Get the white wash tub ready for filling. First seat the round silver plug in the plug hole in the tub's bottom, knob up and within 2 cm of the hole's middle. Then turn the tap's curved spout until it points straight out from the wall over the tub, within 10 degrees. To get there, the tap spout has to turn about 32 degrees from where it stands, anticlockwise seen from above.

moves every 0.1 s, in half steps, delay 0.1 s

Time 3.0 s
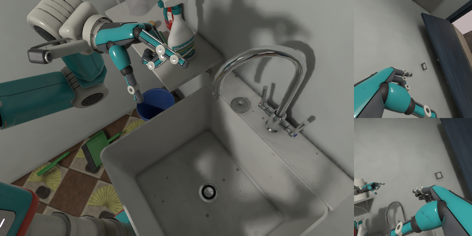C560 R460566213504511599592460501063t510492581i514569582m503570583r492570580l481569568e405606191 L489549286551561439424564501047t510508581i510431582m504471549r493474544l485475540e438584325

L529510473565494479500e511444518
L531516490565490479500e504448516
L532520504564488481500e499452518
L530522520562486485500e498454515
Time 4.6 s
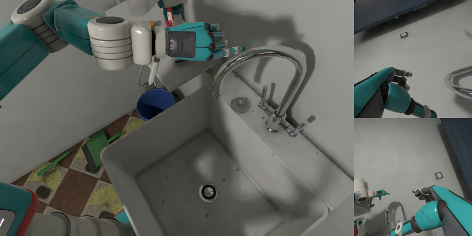C560 R460566213504511599592460501063t510492581i514569582m503570583r492570580l481569568e405606191 L507567320562550561422527557047t510508581i510431582m504471549r493474544l485475540e427560339

L494510527512494502500e495502501
L494506515508496502500e497500501
L496502507e501498498
hold
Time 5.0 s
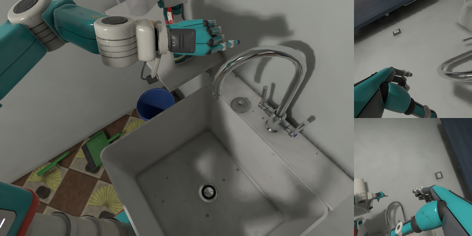C560 R460566213504511599592460501063t510492581i514569582m503570583r492570580l481569568e405606191 L506569325559546567420522556047t510508581i510431582m504471549r493474544l485475540e425560340

hold
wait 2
L495498497
L493496496
L493496496
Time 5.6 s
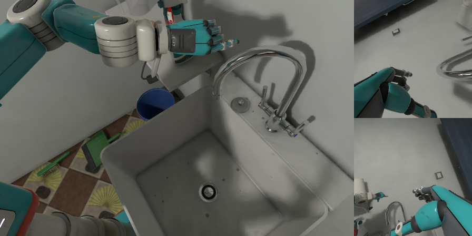C560 R460566213504511599592460501063t510492581i514569582m503570583r492570580l481569568e405606191 L506569325559546567420522556047t510508581i510431582m504471549r493474544l485475540e425560340

hold
hold
hold
E500489
E499464
